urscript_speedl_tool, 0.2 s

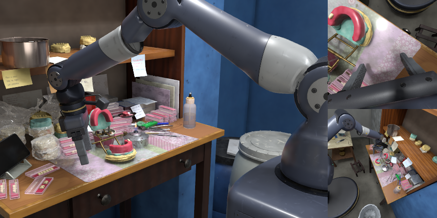R -209 403 961, 19 98 6, 10 4 -99, 83. Camera 444, 0 28 96, 100 -1 0

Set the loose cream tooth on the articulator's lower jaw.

speedl(in_tool([-0.036, -0.021, 0.013, -0.10, -0.29, 0.62]), a=5)
rq_move(70)
